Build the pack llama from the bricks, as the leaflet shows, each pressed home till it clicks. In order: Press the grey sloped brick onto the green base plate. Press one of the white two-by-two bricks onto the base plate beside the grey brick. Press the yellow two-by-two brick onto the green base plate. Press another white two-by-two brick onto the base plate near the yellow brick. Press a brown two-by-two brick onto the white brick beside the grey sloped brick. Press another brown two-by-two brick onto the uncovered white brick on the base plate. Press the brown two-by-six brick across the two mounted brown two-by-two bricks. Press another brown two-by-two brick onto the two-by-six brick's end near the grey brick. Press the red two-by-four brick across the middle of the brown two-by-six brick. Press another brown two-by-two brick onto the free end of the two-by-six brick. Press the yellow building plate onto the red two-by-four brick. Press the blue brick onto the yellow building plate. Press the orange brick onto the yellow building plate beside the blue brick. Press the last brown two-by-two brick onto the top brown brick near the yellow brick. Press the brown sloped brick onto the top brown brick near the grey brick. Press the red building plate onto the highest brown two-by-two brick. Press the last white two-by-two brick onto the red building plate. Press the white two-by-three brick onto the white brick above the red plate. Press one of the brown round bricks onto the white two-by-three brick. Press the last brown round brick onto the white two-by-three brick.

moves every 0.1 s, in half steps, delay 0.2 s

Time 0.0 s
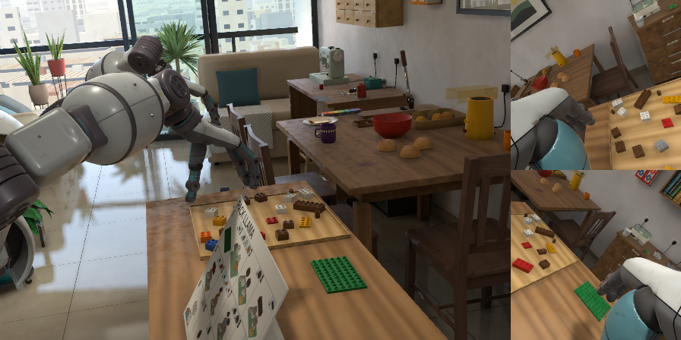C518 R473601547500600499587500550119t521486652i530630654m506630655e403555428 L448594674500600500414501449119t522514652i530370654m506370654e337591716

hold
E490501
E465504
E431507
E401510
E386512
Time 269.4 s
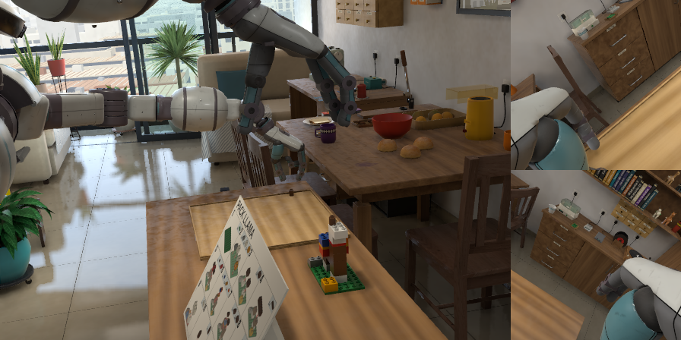C518 R508546457500600499598500519119t521486652i530630654m506630655e399489371 L519649704500600499400500500016t521467653i523417655m509446593e384577681

L499512506
hold
hold
L500508500
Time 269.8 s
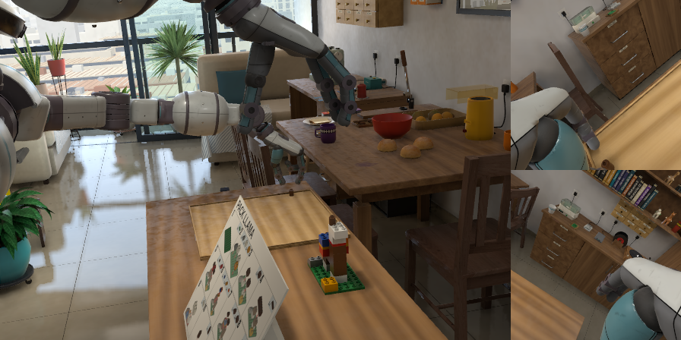C518 R508546457500600499598500519119t521486652i530630654m506630655e399489371 L519653707500600500400500500016t521467653i523417655m509446593e386580680

L502518501
L502530501
L502536501
L500532500
L500522500
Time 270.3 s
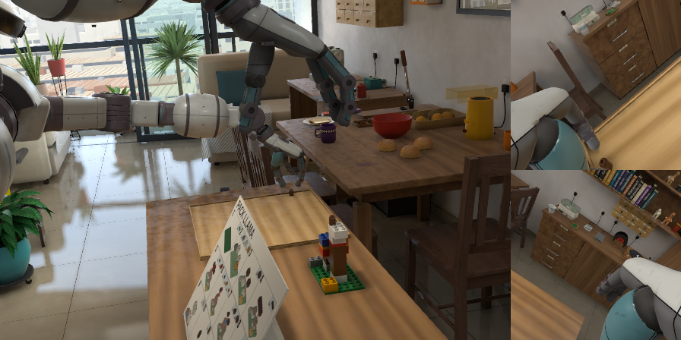C518 R508546457500600499598500519119t521486652i530630654m506630655e399489371 L519657708500600500400500500016t521467653i523417655m509446593e386581679

L499510502
hold
hold
hold
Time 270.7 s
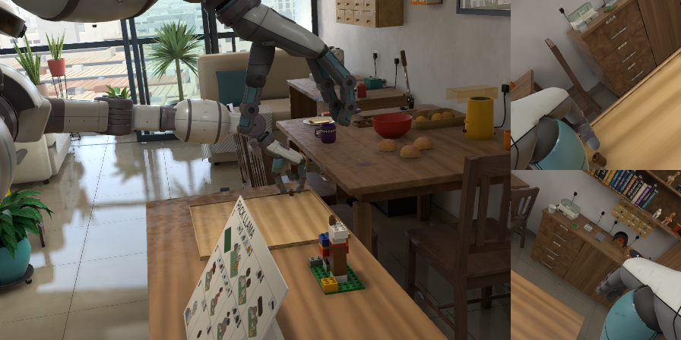C518 R508546457500600499598500519119t521486652i530630654m506630655e399489371 L519662708500600500400500500016t521467653i523417655m509446593e387584678

Li500502500
L500498500t500496500i500505500
Li500505500
Li500505500
Lt500497500i501505500
Lt500497500i501505500
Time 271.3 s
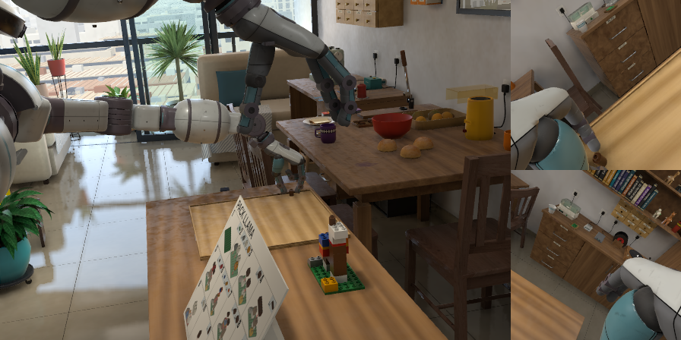C518 R508546457500600499598500519119t521486652i530630654m506630655e399489371 L519661708500600500400500500012t522465653i523420655m509446593e387584678

Lt500497500i501505500
Lt499497500i500505500
Lt500497500i500501500
Lt500497499i500504498
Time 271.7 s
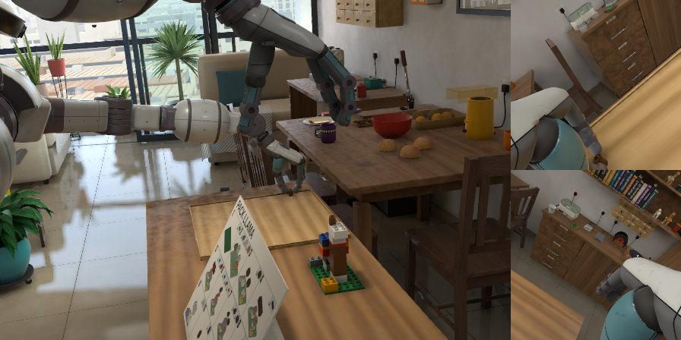C518 R508546457500600499598500519119t521486652i530630654m506630655e399489371 L519661708500600500400500500006t522461653i524426655m509446593e387584678

Lt501492498i502509497m500500496
Lt501489496i502513495
L500498500i502512496m500500496
L500490496500502500500t501488497i502512496m500500496
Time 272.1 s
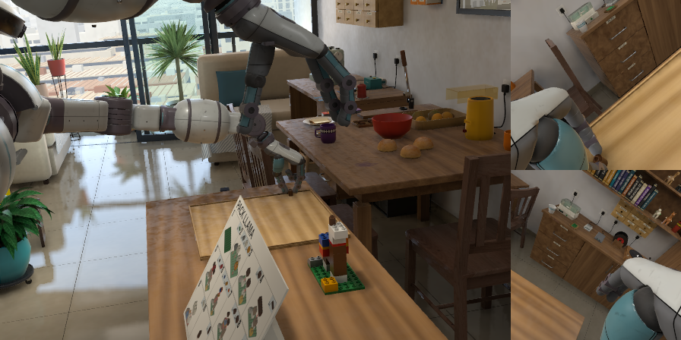C518 R508546457500600499598500519119t521486652i530630654m506630655e399489371 L519661708500600500400500500003t521460653i524428655m509446592e387584678

L501480487m500500496
L506470459500510500500m500500496
L509464427500518500500t502488497m500500496e495482506
L513462405500524500500e500482504
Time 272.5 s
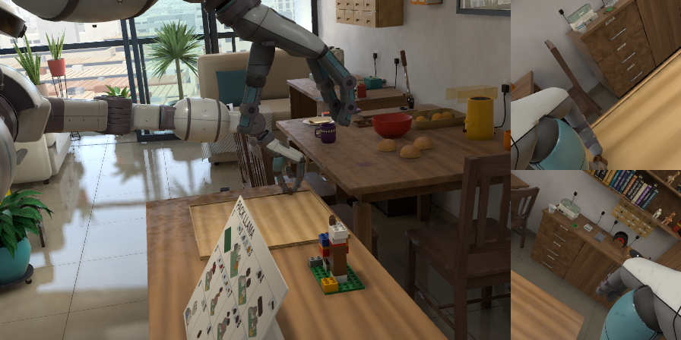C518 R508546457500600499598500519119t521486652i530630654m506630655e399489371 L519660707500600500400500500002t521460653i525429654m509445587e387583679

L514460394500526500500m500500496e504486502
L514460390499528502500e510490498
L515460390499530502500e515492496
L515460390497532501500m500499498e523496493
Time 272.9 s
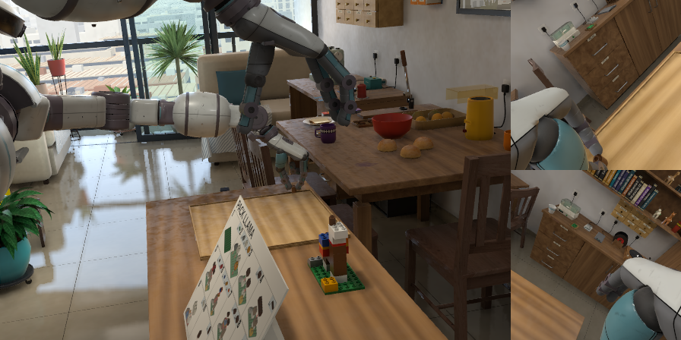C518 R508546457500600499598500519119t521486652i530630654m506630655e399489371 L521652689500600501401500516002t521460653i525429655m509445582e386580680

L516462389497534501500e527498490
L516460389497534501500e532496488
L515462390500534500500e537498486
L515462390500536500500e539500483
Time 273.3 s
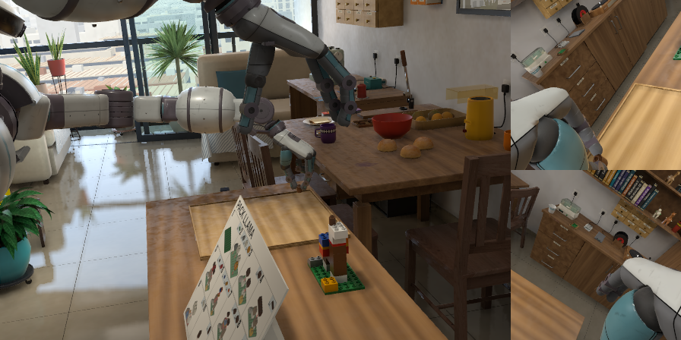C518 R508546457500600499598500519119t521486652i530630654m506630655e399489371 L525644666500600501407500537003t521460653i525429655m509444579e390578679

L514462388497536501500e545500479
L516464389497536501500e551498475
L516466389499536502500
L515466390499534502500
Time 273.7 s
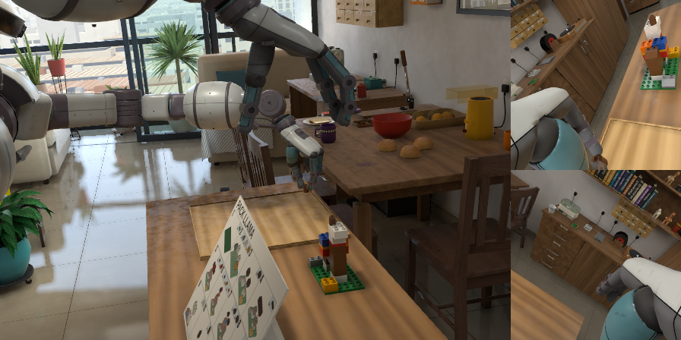C518 R508546457500600499598500519119t521486652i530630654m506630655e399489371 L527637646500600501418499557003t521460653i525429655m509444578e398578675

L514466388500534500500
L514468388500534500500e561496462
L514468388499534502500e563492459
L515468390499534502500e566492453
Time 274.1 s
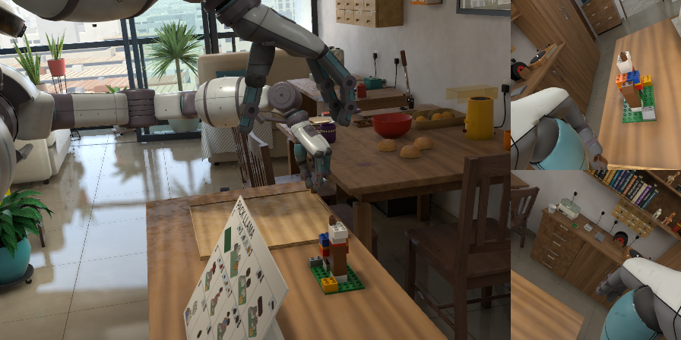C518 R508546457500600499598500519119t521486652i530630654m506630655e399489371 L531629623500600501435499576003t521460653i525429655m509444578e409578669

L516472389500532500500e566496449
L515472386498530499500e567494445
L515474386500530500500e565494440
L514478388499530502500e564494437
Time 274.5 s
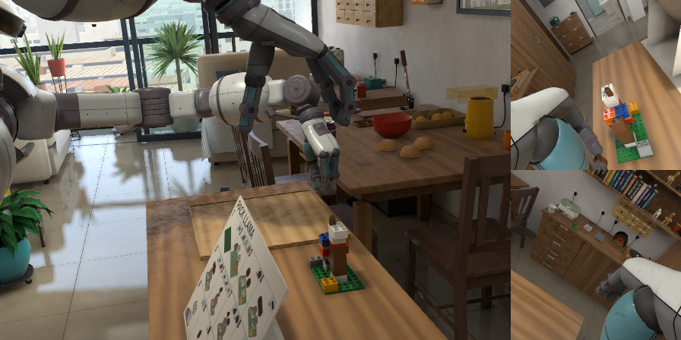C518 R508546457500600499598500519119t521486652i530630654m506630655e399489371 L534623599500600501455499590003t521459653i525429655m509444578e423577660

L514482390499526502500e561496436
L514494403500520500500e551500442
L512500422500514500500e538500451
L506510450
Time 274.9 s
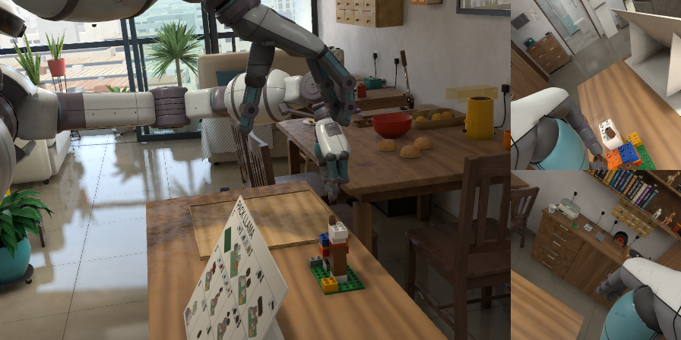C518 R508546457500600499598500519119t521486652i530630654m506630655e399489371 L537618573499600501478499597003t521459653i525429655m509444578e436575647

L503514475498502499500
L501512494
hold
L500498500
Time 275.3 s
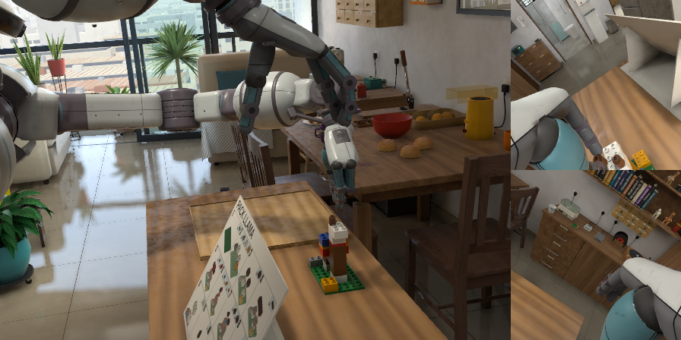C518 R508546457500600499598500519119t521486652i530630654m506630655e399489371 L539618561499600501484499599003t521459653i525429655m509444578e442576639

Lt503488497i501511497
hold
L499504502503500499500
L498508504
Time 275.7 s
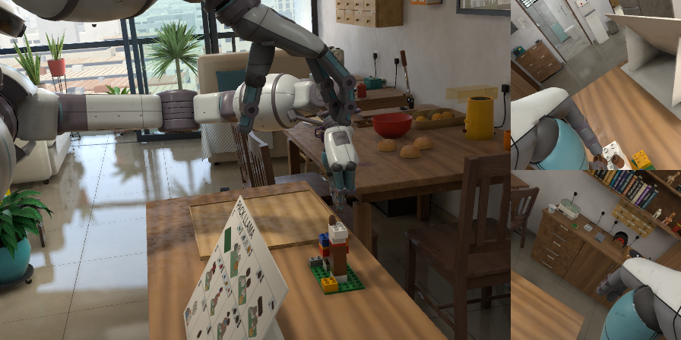C518 R508546457500600499598500519119t521486652i530630654m506630655e399489371 L539620561500600501484499599003t522459653i524429655m509444578e442577639

L499510502
L500512500
L500512500
L500512500
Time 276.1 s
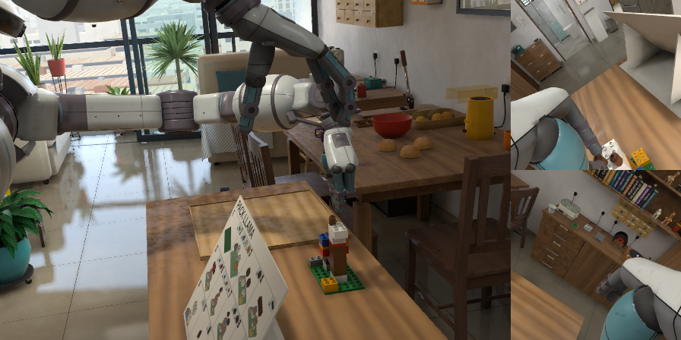C518 R508546457500600499598500519119t521486652i530630654m506630655e399489371 L539621561500600502484498599002t522459653i524428655m509444578e441577639

L500510500
L500512500
L499512497
L497512497
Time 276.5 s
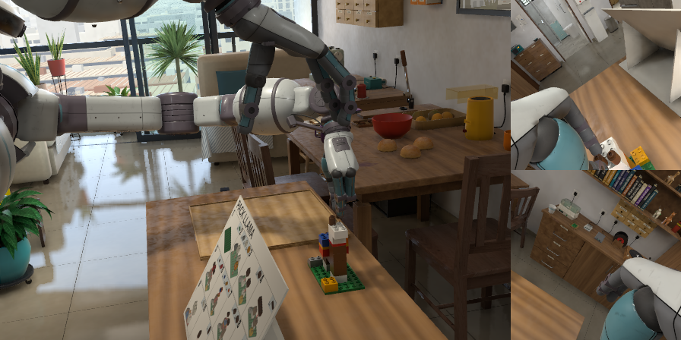C518 R508546457500600499598500519119t521486652i530630654m506630655e399489371 L539623561500600502484498599002t522459653i524428655m509444578e441578639

L498510495
L499510497
L501508498
L500508500
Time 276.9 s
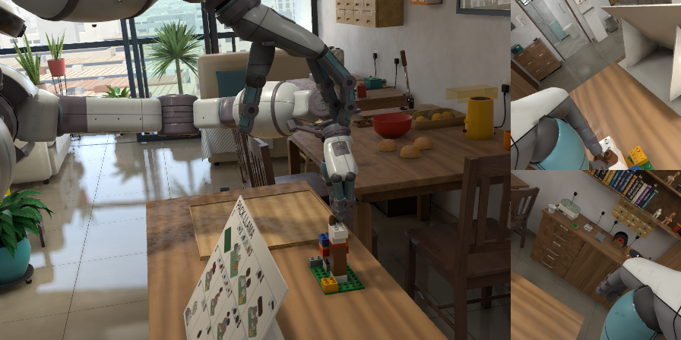C518 R508546457500600499598500519119t521486652i530630654m506630655e399489371 L538626560500600502484498599002t522459653i524428655m509444578e441580639

L499510502t501489497i502513496
L499512502
L499510502
L497512501
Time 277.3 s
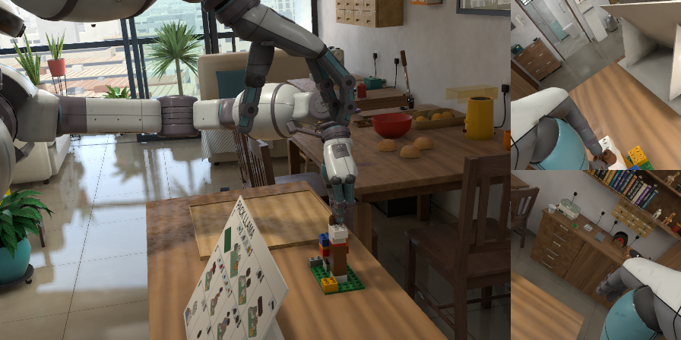C518 R508546457500600499598500519119t521486652i530630654m506630655e399489371 L538627560500600502484498599002t522459653i524428655m509444578e441580639

hold
L502500501
hold
hold
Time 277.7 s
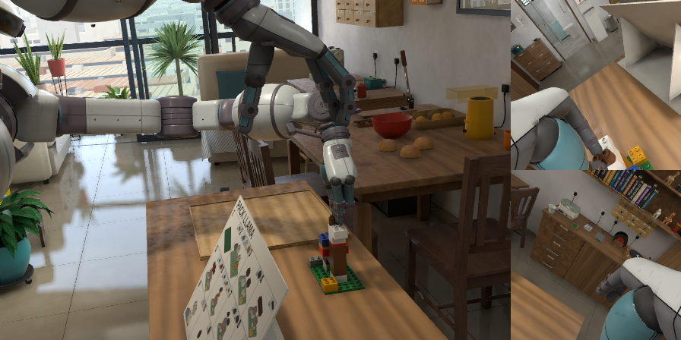C518 R508546457500600499598500519119t521486652i530630654m506630655e399489371 L538627560501600502484498599002t522459653i524429655m509444578e441581639

hold
hold
hold
Lt501493498i501508497
L500500500t500498500i500502500
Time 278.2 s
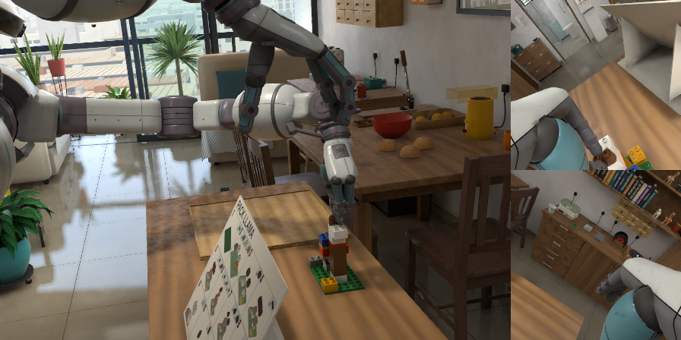C518 R508546457500600499598500519119t521486652i530630654m506630655e399489371 L538627560500600502484498599003t522459653i524428655m509444578e441581639

Lt500501500i500499500
hold
Lt500501500i500499500
L500498500i500499500
L500488500t500504500i499496500
L498474504500498500500t500508500i499490499m500501505
L488458516500488500500t500510500i499489499
L475450530500478500500t500511500i499488499m500501510
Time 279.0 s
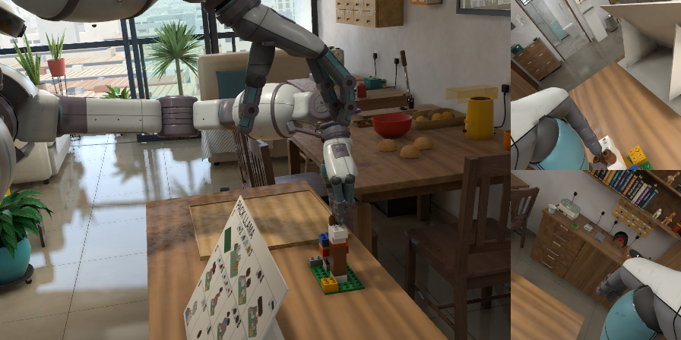C518 R508546457500600499598500519119t521486652i530630654m506630655e399489371 L538626560500600502484498599007t521462653i524426656m509444578e441580639

L461452546498470499500t500511500i499490500m500500506
L454462556497466501500t500511500i499490500m500500507e437478574
L449474562497464501500t500510500i499491500m500500505
L450482561499464502500t500506500
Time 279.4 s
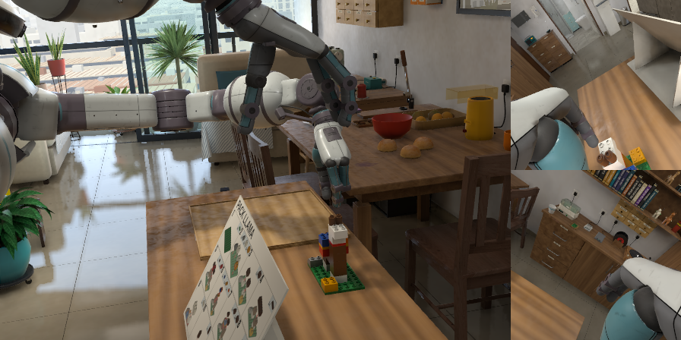C518 R508546457500600499598500519119t521486652i530630654m506630655e399489371 L534617565501600502471498596026t521475653i522411655m509446588e435577648

L450490561499466502500t500502500
L451492559500468500500t500499500
L454496556498472499500e427488552
L459502550498476499500e439488542
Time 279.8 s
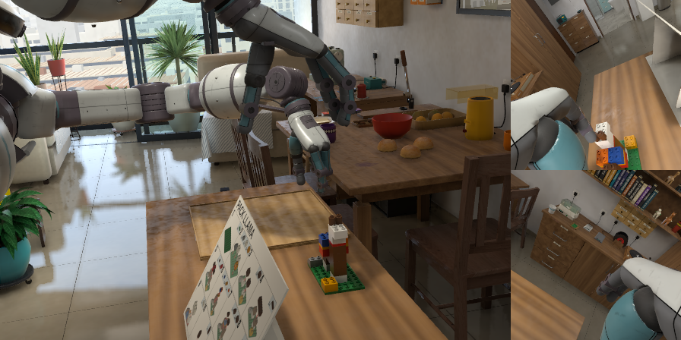C518 R508546458500600499598500519119t521486652i530630654m506630655e399489371 L524613577500600501449499586039t521484653i521403655m509446592e420573663

L472506536500484500500
L484512521
hold
L499504502499500502500
